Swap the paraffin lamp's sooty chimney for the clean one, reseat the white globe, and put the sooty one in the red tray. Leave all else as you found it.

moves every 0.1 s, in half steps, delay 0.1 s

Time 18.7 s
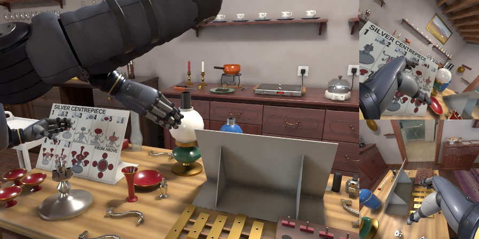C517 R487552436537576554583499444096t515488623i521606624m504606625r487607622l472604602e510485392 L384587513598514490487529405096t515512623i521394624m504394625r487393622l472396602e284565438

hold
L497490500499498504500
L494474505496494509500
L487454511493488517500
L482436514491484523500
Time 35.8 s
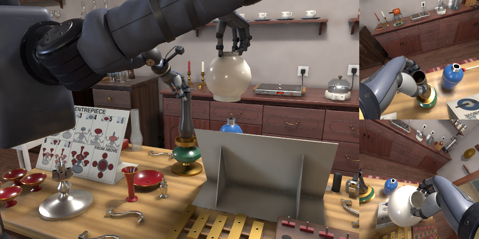C517 R539514479497600506577499563049t515513624i521576625m504577626r487570622l472573609e534478385 L505561532541590488471500404038t515480625i521427626m504426626r488430622l472427610e401532528

Lt501487498i500507499m500504499r500503500l500503500
Lt501489498m500505499
Lt500490498i500507499r500502500l500502500
Lm500505499
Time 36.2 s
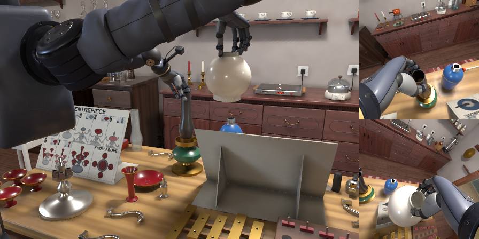C517 R539514479497600506577499563049t515513624i521576625m504577626r487570622l472573609e534478385 L505561532541590488471500404034t516477624i521428625m504427625r488433622l472431610e401532528

hold
L503500502
L503482502e486480512
L502460504498502499500e487468515
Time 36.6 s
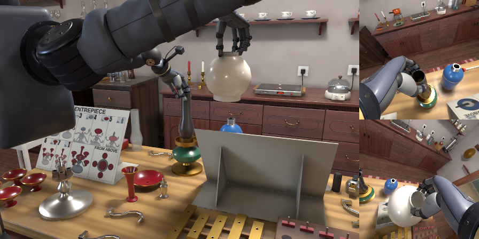C517 R539514479497600506577499563049t515513624i521576625m504577626r487570622l472573609e534478385 L505560532541590488471500404034t515477624i521429625m504427625r488434622l472432610e401531528

L492438511500504500500
L475430521500504500500
L449452539500508500500
L426484555500512500500
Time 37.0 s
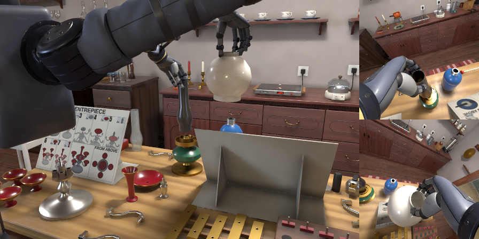C517 R539514479497600506577499563049t515513624i521576625m504577626r487570622l472573609e534478385 L500547536541590486468500405034t515477624i521429625m504427625r488434622l472432610e396525532

L412504562499514502500e386498531
L411508564497514500500e381494524
L415510562498514499500e381490517
L420516555500514500500e388496508
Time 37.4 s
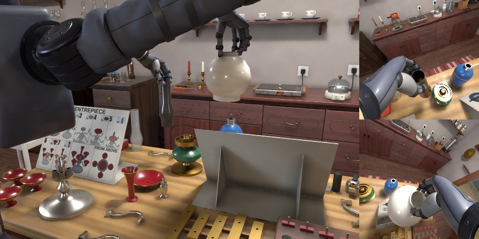C517 R538514479497600506577499563049t515513624i521576625m504577626r487570622l472573609e534478385 L480548548540590482459500409034t515477624i521429625m504427625r488434622l472432610e374526537

L439548542500510500500e405514498
L464580528500506500500e431524492
L485602517e451532489
L499608509e465536487
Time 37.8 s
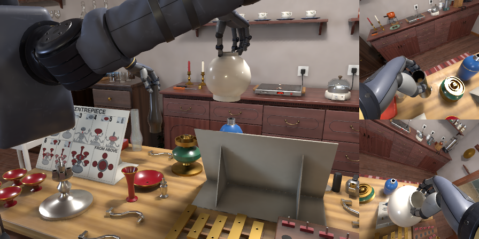C517 R538514479497600506577499563049t515513624i521576625m504577626r487570622l472573609e534478385 L470562554539590480454500411034t515477624i521429625m504427625r488434622l472432610e363532535

L504610505e472534487
L503606502
L503594502
L503578502
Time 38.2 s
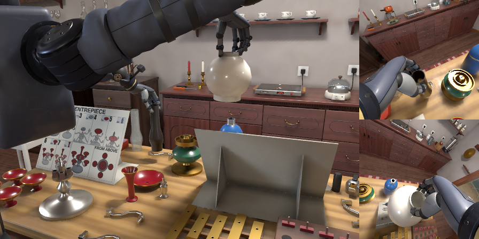C517 R539514479497600506577499563049t515513624i521576625m504577626r487570622l472573609e534478385 L471584554538590480454500411034t515477624i521429625m504427625r488434622l472432610e363540532

L502554504
L502536504
L502526504
L502520504
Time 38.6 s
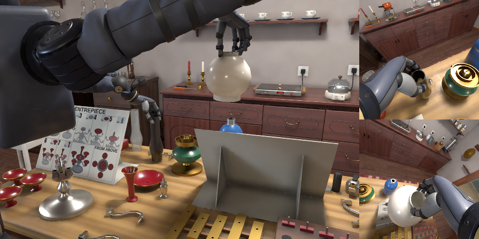C517 R539514479497600506577499563049t515513624i521576625m504577626r487570622l472573609e534478385 L471593554539590480454500411034t515477624i521429625m504427625r488434622l472432610e364544531

hold
hold
hold
L502508504t501492498i499505499m500504499
Ri499484497m501489496r501498499 Lt500497500i500502500m500501500
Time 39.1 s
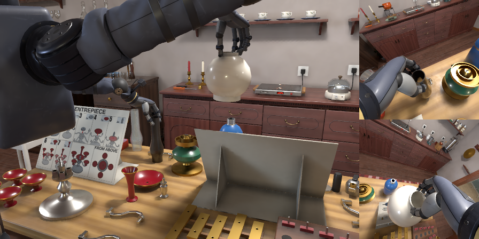C517 R539514479497600506577499563049t515513624i521576625m504577626r487570622l472573609e534478385 L471593554539590480454501411034t515477624i521429625m504427625r488434622l472432610e364545530

Lt500501500i500499500m500499500r500499500l500499500
Lt500502500i500498500m500497500r500497500l500497500
Lt500503500i500496500m500496500r500496500l500496500
Lt500504500i500496500m500495500r500495500l500495500
